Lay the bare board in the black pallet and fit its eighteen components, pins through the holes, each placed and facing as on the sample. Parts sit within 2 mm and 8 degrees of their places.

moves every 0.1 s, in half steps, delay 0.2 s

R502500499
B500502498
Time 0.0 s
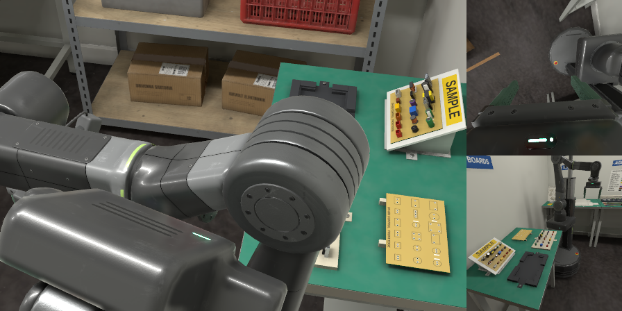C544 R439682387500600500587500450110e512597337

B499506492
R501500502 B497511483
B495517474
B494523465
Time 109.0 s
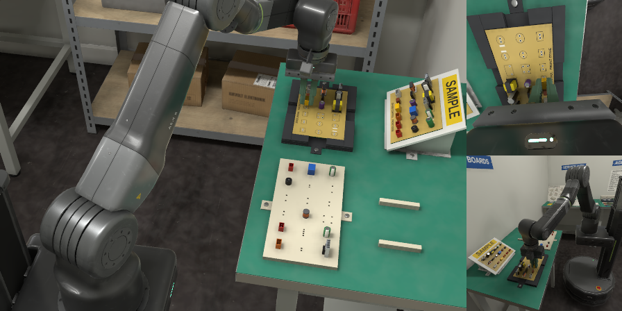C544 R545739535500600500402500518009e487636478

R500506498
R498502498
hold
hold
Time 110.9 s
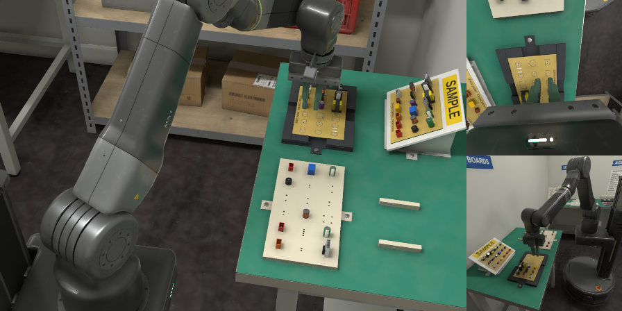C544 R545731518500600501402500518014e485626467

R499498390
R499498390
R499498390
R499498390
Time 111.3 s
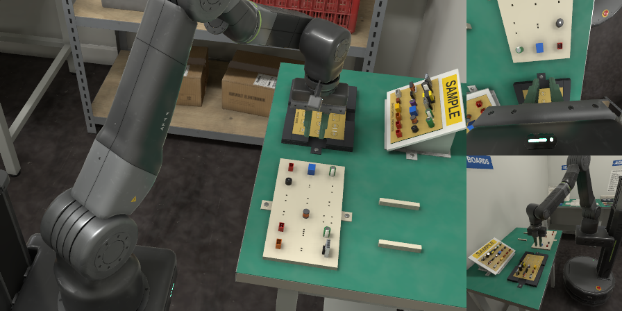C544 R545732498500600500402500518020e484617455

R499498390
R497500390
R497500390
R499498390
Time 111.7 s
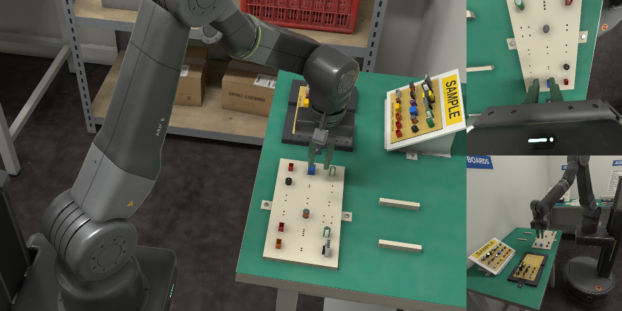C544 R545732474500600500402500518020e482612443

R499498390
R499498390
R500498392
R500502398
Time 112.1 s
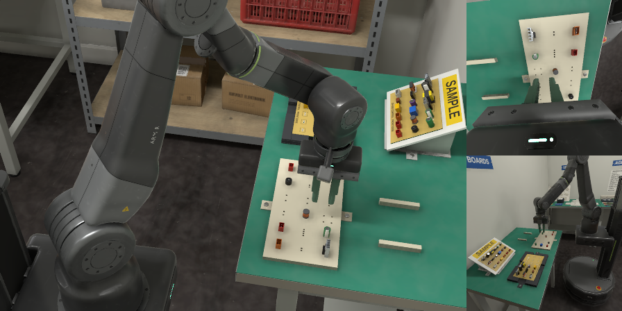C544 R544732451500600500402500518020e481608432

R498510424
R498518452
R498516478
R500506494
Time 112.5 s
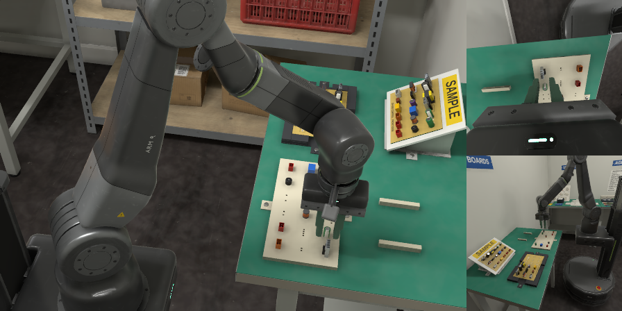C544 R544733429500600500402500518020e482606424

hold
hold
hold
R498516500
R498532500
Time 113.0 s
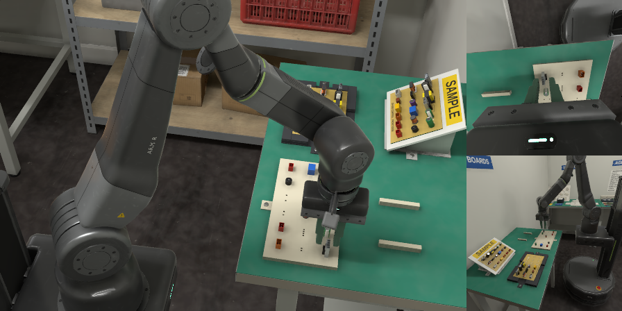C544 R544735428500600500402500518020e483607423

R500538500
R500534500
R498520498
R498506498
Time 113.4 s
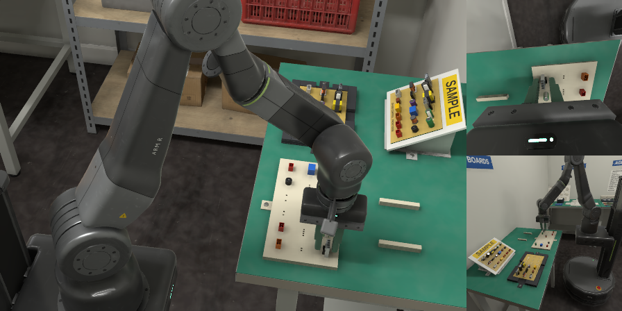C544 R544740428500600500402500518020e487609425

hold
R500498500502500500488
hold
hold
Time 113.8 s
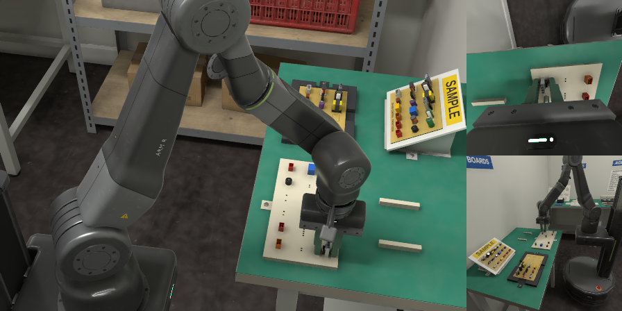C544 R544743428500600500402500518020e489610425

hold
hold
hold
R498500498500500498496
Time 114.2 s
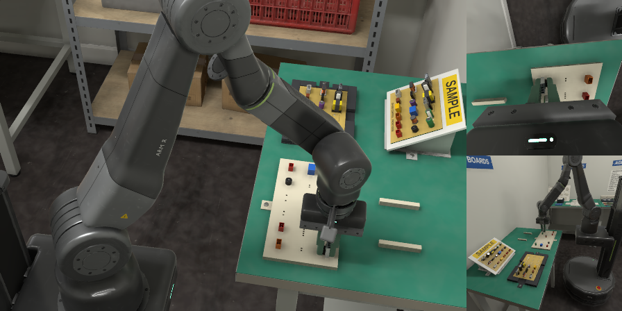C544 R544743428500600501402500518011e489610425

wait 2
R498500500
hold
R498496500
R498472500
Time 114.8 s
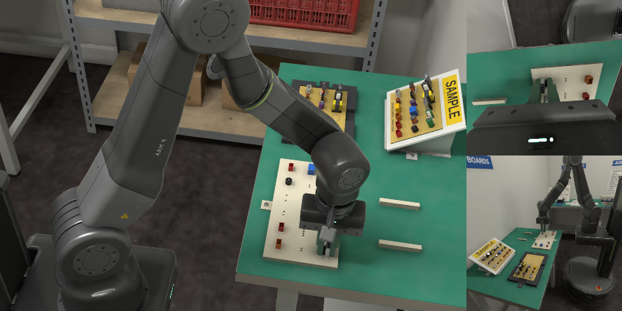C544 R544743428501600500402500518011e489610425

R500448506500494500500
R505442536500466500500
R509454569500436500500
R513474591498416500500
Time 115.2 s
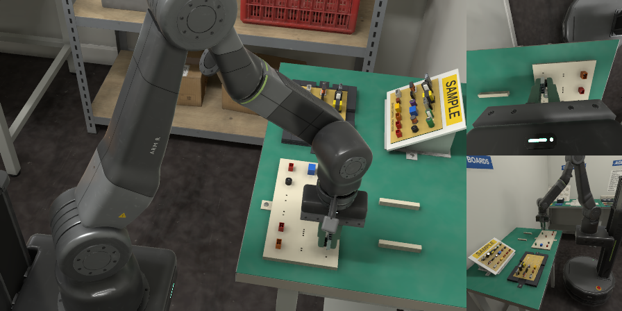C544 R544737428501600500401500516011e485608424

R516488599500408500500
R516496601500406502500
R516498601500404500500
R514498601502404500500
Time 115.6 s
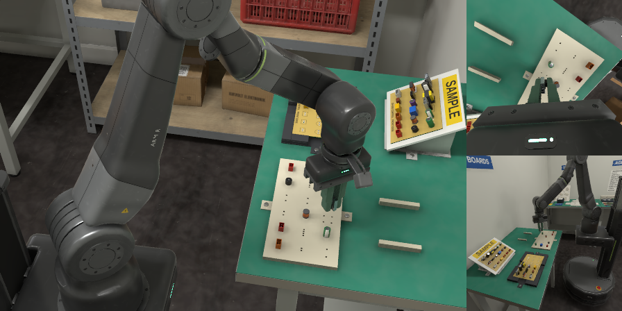C544 R548731449500600500412500453011e483608430

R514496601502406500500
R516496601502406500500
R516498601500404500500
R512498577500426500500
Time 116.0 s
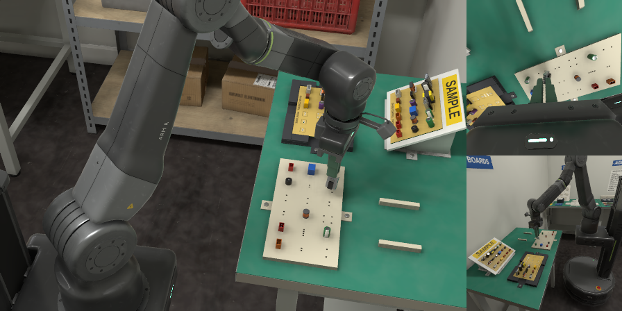C544 R552730471500600500464500407005e486612441

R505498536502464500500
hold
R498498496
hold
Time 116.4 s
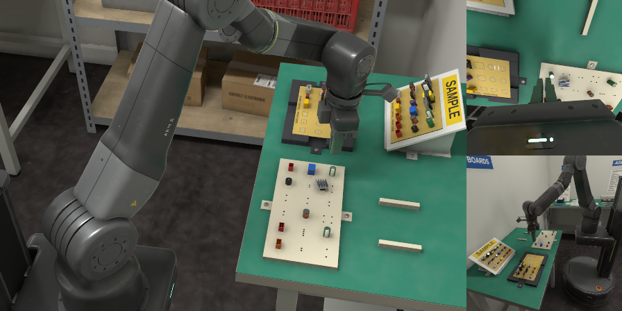C544 R554730484500600500506500400005e488617449

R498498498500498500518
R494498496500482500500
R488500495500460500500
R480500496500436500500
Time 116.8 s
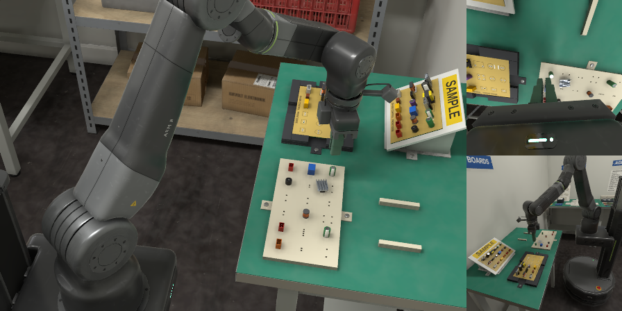C544 R554730484500600500508500400005e488616448

R473500494500418500500
R471502492500410500500
R471502492500408500500
R471502494500408500500
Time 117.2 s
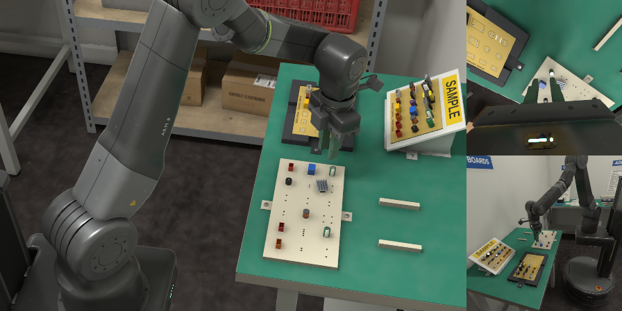C544 R550731483500600500548500412023e486615448

R473502494500412500500
R477510494500430500500
R486520495500454500500
R492518497500476500500
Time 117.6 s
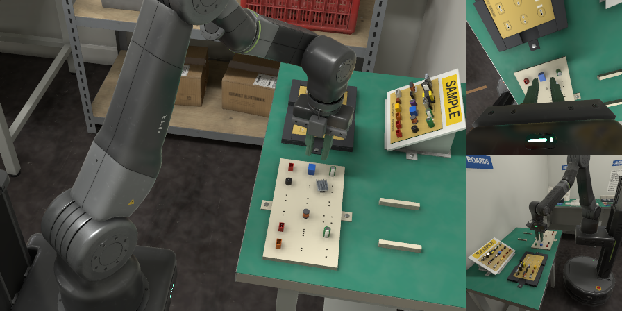C544 R544732482500600500594500467023e483613447

hold
hold
hold
R500514500
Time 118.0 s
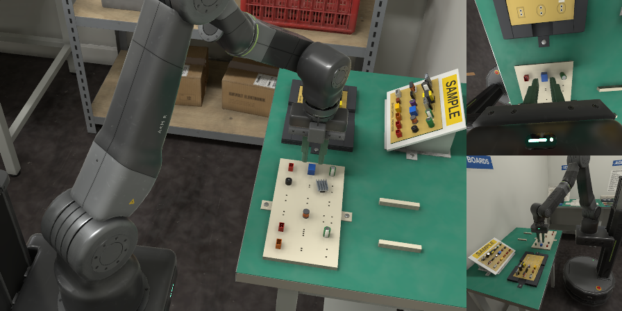C544 R542735481500600500598500482023e483614448

R500532500
R500540498
R500532498
R500518498
hold
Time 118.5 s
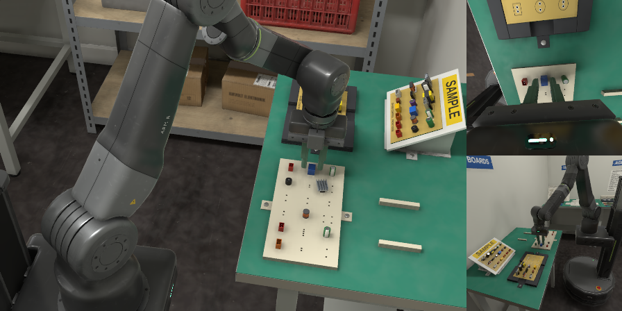C544 R543740482500600500598500482023e486616450

hold
R498498498502500500487
hold
hold
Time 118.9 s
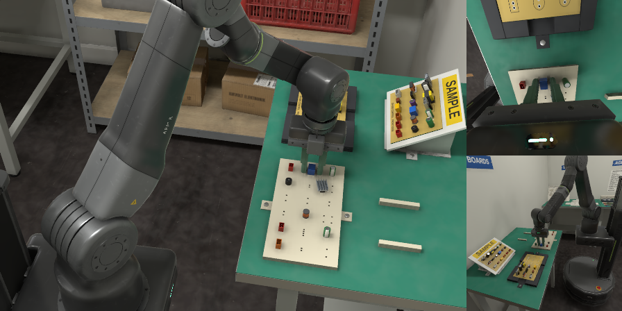C544 R543743481500600500598500482023e487617451

hold
hold
hold
R498498498500500498495
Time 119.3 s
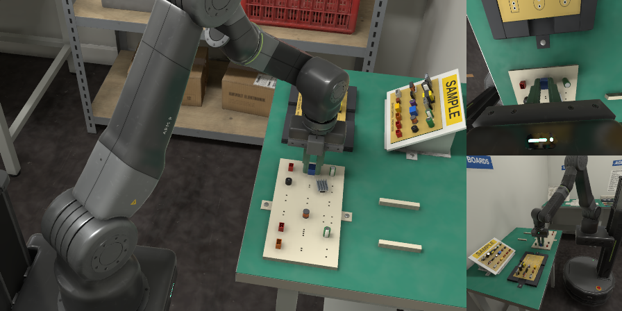C544 R543743481500600501598500482014e487617451

hold
R498498498500500500500
hold
R500500498
hold
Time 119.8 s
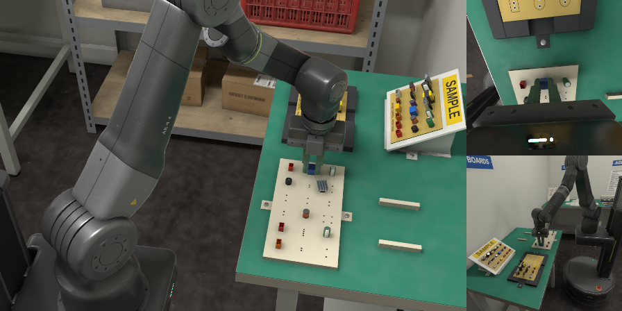C544 R543743481500600500598500482014e486617451

hold
R498470500
R500444506
R507440538
R514458573
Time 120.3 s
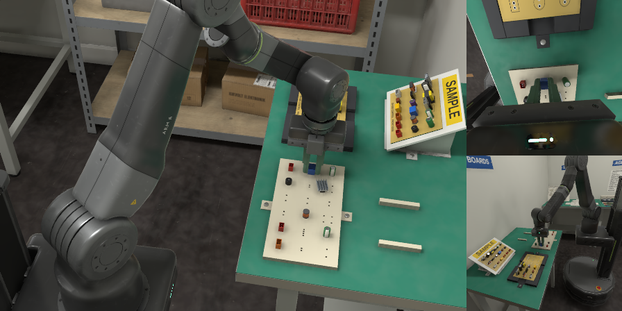C544 R543741481500600500598500482014e486616450

R518476599
R520490605
R522496607
R522498607
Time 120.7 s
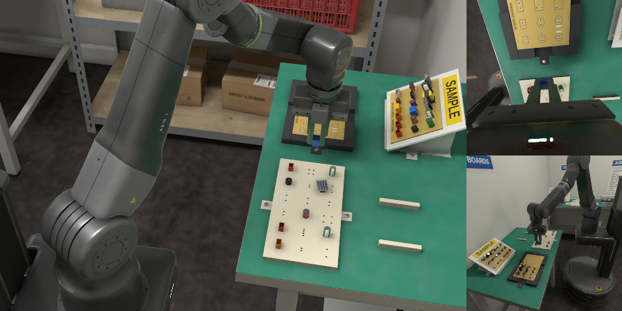C544 R545732492500600500598500482014e484617454

R520498603
R517504591
R511518561
R506530530
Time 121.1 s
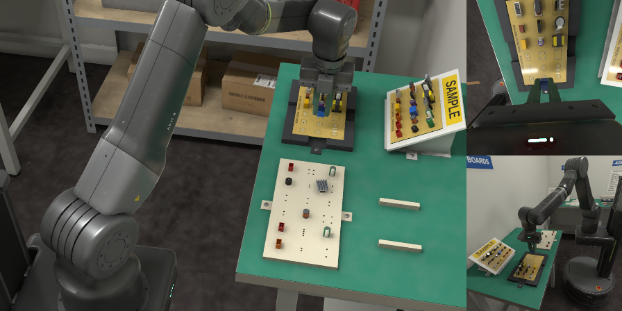C544 R551731518500600500598500482014e488627466

R501522508
hold
hold
hold
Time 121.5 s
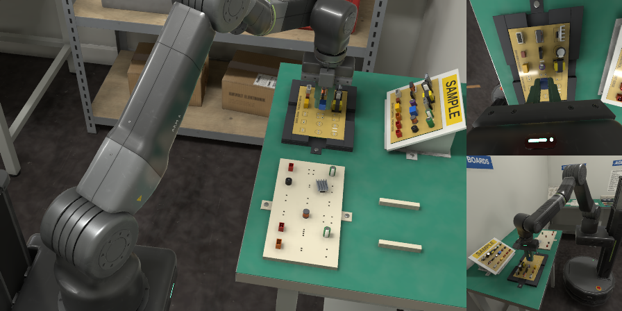C544 R552736527500600500598500482014e491634473

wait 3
R498508498
R498518498
R498520498
R498514498
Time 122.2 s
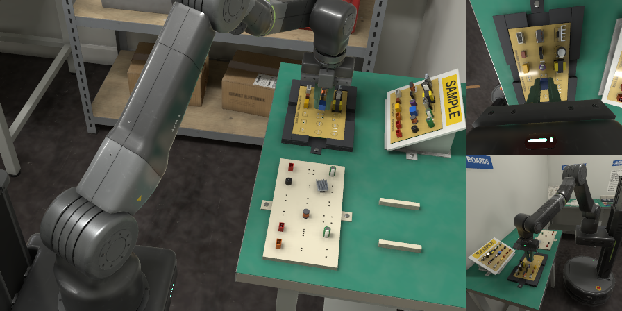C544 R552736527500600500598500482014e491634473

R498510498
R498508498
R498506500
R500506500
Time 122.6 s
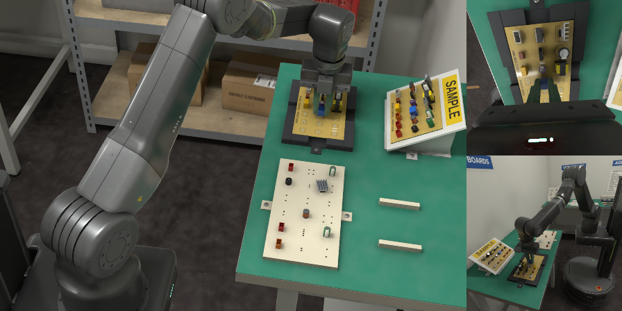C544 R552740527500600500598500482014e491635474

hold
hold
R498498498
hold
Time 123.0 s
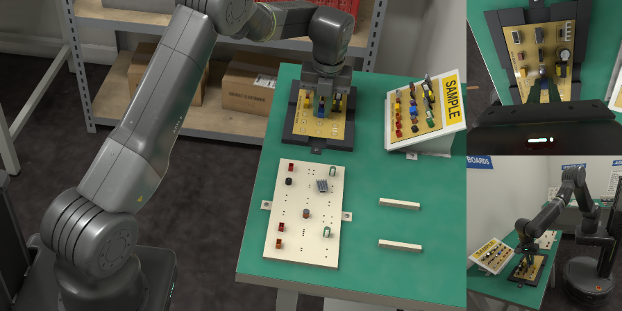C544 R552742527500600500598500482014e492636474

R498498498500500500510
R498498498500500500505
hold
hold
hold
